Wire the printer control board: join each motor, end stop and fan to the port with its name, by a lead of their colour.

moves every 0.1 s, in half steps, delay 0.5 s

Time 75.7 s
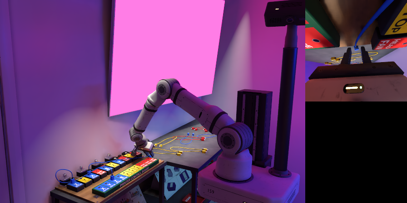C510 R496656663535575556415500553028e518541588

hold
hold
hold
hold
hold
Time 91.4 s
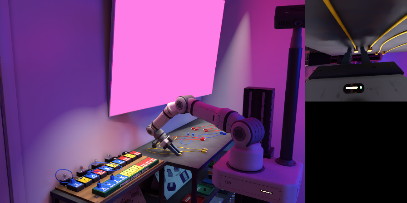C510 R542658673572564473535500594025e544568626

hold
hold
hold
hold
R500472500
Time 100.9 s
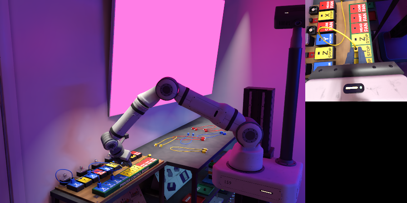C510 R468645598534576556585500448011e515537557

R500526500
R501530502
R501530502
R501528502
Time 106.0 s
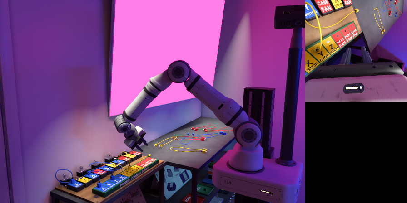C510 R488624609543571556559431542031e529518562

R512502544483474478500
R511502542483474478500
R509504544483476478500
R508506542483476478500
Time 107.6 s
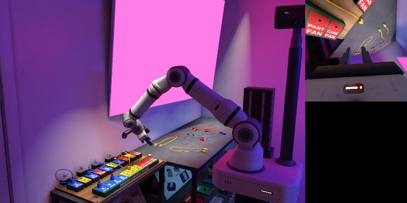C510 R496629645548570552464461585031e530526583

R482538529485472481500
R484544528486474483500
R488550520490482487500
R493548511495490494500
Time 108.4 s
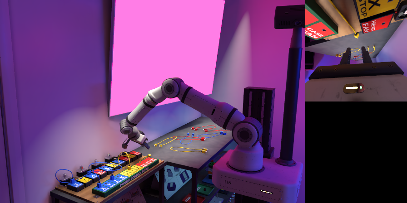C510 R489642659546570555426497567031e524541591

R512500511502494499491
R521500519502488499500
R517500515
R508502507500496500500
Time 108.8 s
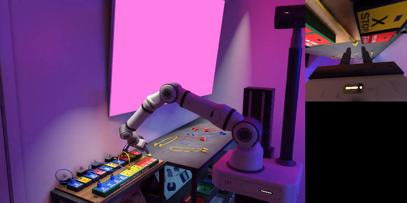C510 R489649660546569555423500564031e522546593

R509508511502494499500
R517514518502490499500
R514526514
R505534506
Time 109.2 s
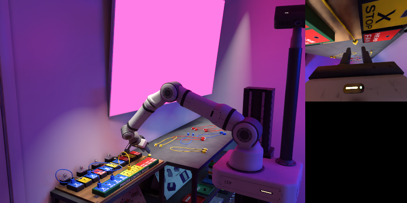C510 R491649663544569558420500560031e523545593

R500532500
R499520498
R499510498
hold
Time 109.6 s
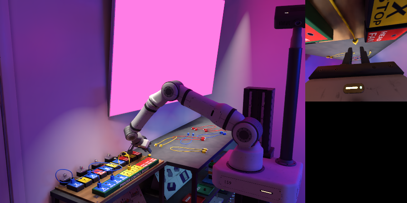C510 R493651665541568560417500556022e524544595

R500500500
hold
R500498500501500502478
R500500500
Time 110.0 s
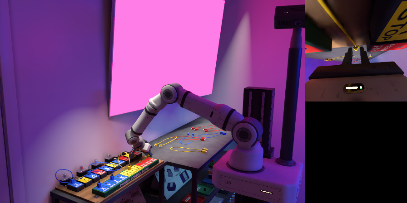C510 R494657666541568561417500556022e523548596

hold
hold
hold
hold
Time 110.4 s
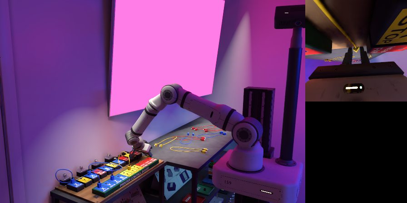C510 R494657666541568561417500556022e523548596

R500472500
R500442500501502502500
R495416491503510507500
R489406483504518515500
R481406477506522521500
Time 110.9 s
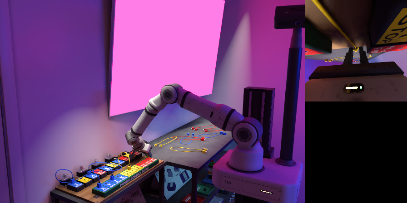C510 R494657666540568561417500555018e523548596

R480414475509526524500
R478422472507528525500
R473426470507528525500
R472430468507528525500
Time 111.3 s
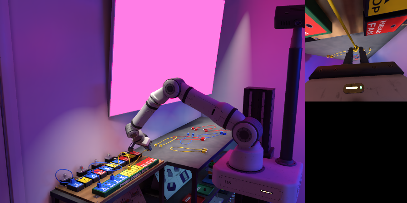C510 R493644665540569560420495559018e526541594

R471436467507526525500
R468442464507526525500
R468446459508526527500
R462452456507526528500
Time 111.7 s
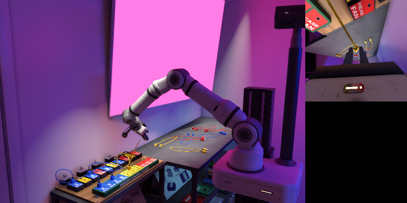C510 R488626659539573557435478573018e530529588

R460456453507526528500
R457464450507526525500
R454470445507526525500
R451478442508526527500
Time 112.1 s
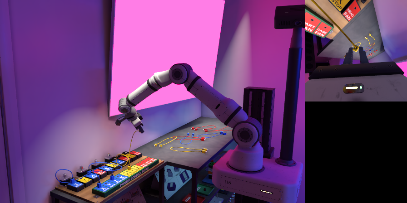C510 R482612652536577553456463582018e533522583

R450482440508526527500
R447490437508526527500
R443496435508526527500
R442498434507526528500
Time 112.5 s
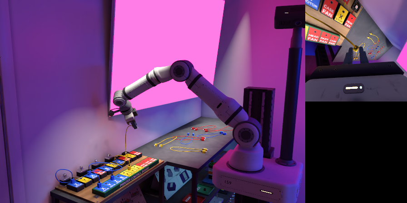C510 R473603641530580552481452586018e533518577

R444498432506526526500
R445500434506526526500
R443502435506526526500
R443502435506526526500
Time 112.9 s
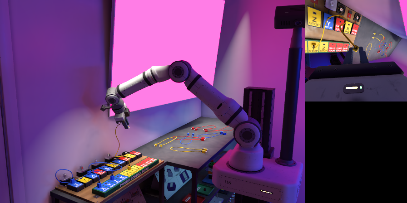C510 R461600628524582552509445583018e531518571

R446502436504526527500
R449504439504526527500
R450506440504526527500
R451510442504526527500
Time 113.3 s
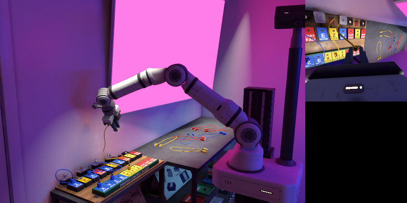C510 R449600614518584552535445576018e526522564

R452514443502526529500
R452518446502526529500
R453524448503526526500
R457532450503526526500
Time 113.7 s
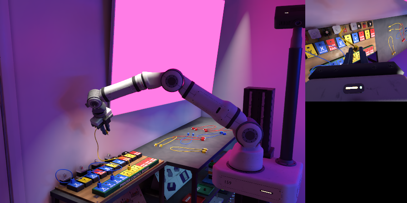C510 R437601600511585552560452564018e521527558

R460538453503526526500
R462548456504528527500
R463560460506528526500
R466570463506526526500
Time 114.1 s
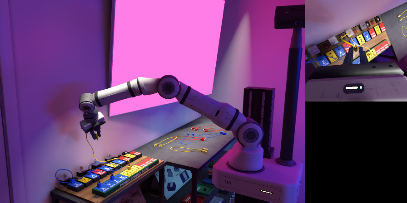C510 R427604588504585553580466549018e516534552

R470578465506524526500
R478590472503520523500
R482598481502514516500
R491584492502506509500
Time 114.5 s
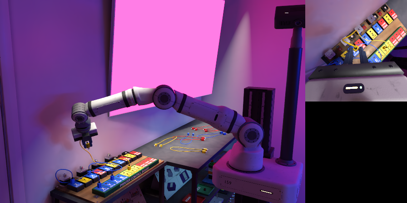C510 R418614578499583555594481530018e511544546

R498560497
R500528500
R500510500
hold
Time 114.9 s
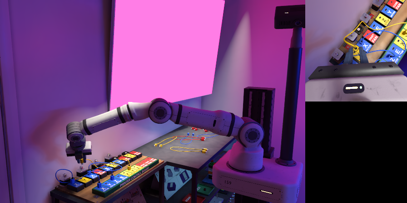C510 R412632571494581558599497514018e506558541

hold
hold
hold
R498512504498502501500
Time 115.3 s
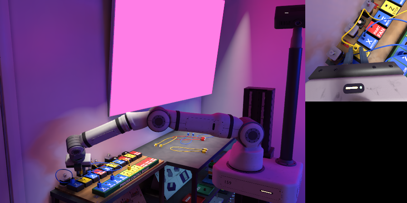C510 R411643571493580559599500512018e504567540

R495524507497502500500
R495524507
R497514502
R500508500
R500508500
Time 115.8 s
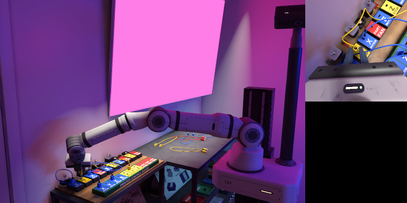C510 R411643570493580559599500512018e504567540

R500506500
hold
hold
hold
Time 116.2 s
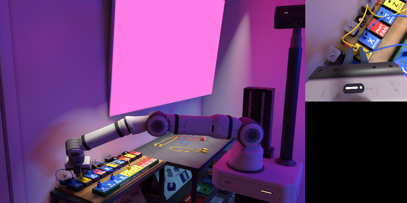C510 R410647571494581558599500511018e503573541

hold
R500508500
R500514500
R500520500
R500528500
R500530500
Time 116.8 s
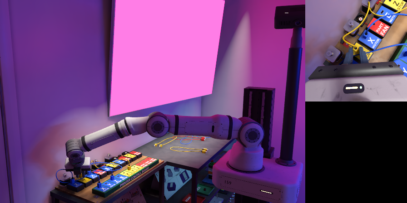C510 R411648571494581558599500511018e503573541

R500526500
hold
hold
R500512500
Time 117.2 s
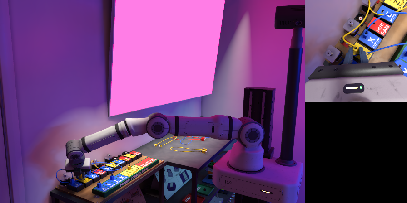C510 R411649571493581559599500511018e503576541

R500500500
R500496500
hold
hold
R500496500500500500510
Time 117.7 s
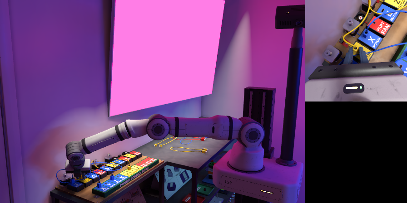C510 R411650571493580560599500511018e503576540

R500496500500500500507
hold
hold
hold
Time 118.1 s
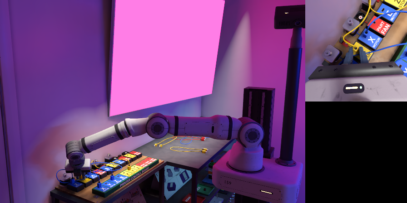C510 R411650571494581558599500511018e503575541

hold
hold
hold
hold
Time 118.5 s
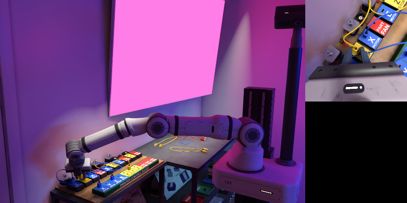C510 R411649571494581558599500511025e503574541

R499480498497500505500
R498454497490500510500
R502426499483500514500
R514416502474500513503
R535416505469500507500
R554424510466498499500
R567432516463500496500
R572436522463502496503
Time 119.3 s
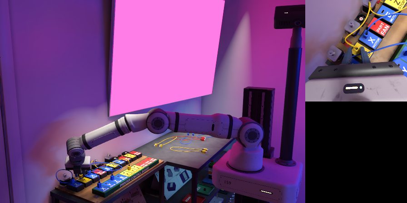C510 R410645571491582556599504511025e504567541

R575440530463504496503
R580448536463506496500
R581458543465506495500
R581466550466508496500
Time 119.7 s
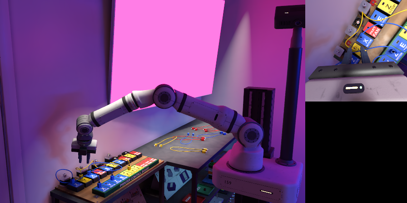C510 R417628572486592537599511510025e512540548

R581474556468508495500
R580482559468508495500
R578490563469510497500
R577496564469510497500
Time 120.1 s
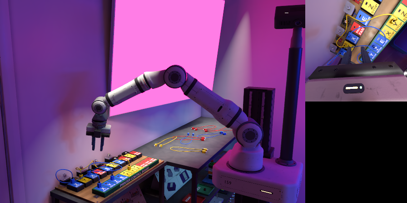C510 R433615578488599512599511504028e525521558

R577498564469512497500
R575500565469512499500
R575500565470512504500
R572500565469514507500
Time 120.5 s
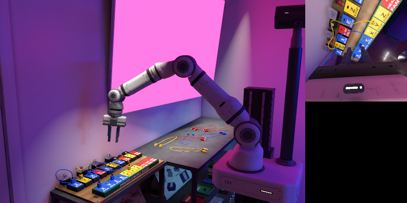C510 R451609589491599489600509496028e536512569

R571500563470516511500
R567500559473516511500
R553498547479512509500
R536500533485510507500
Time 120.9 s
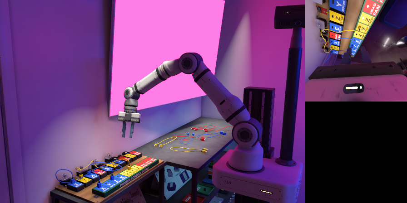C510 R467608603490594467599506485028e545509580

R518500516493506503500
R507500505
R500500500500500500500
hold
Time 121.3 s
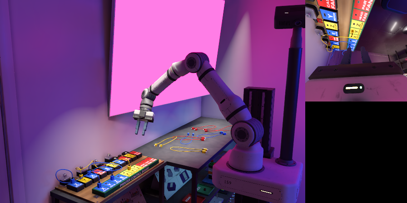C510 R483608617478583449596509473028e553509592

hold
B497500500
B492500500
B486500500
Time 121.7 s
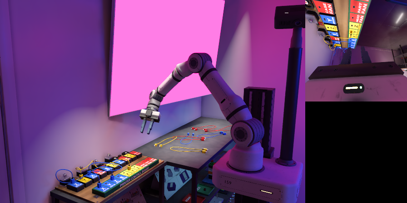C510 R488608621473579445594510468028e557510596

B481500500
B476500500
B471500499
B465500499
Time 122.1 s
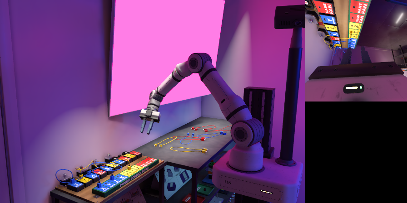C510 R488608621473579445594510468028e557510597

B461500499
B458500499
B454500499
B451500499
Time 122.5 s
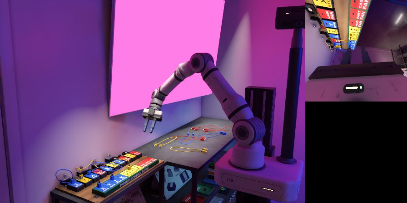C510 R492608628473579445594510468028e561510604

B450500498
B449500498
B448500498
B448500498
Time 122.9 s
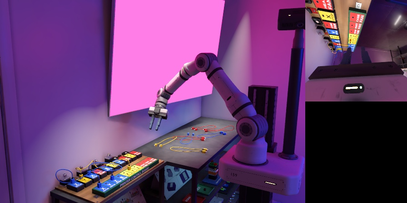C510 R502608644473579445594510468028e572510622

B448501498
B449501497
B452501498
B455501499
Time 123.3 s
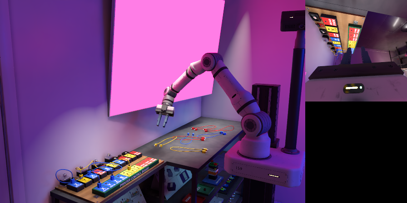C510 R512608660473579445594510468028e581510636

B458501500
B461501501
B465501501
B470501501
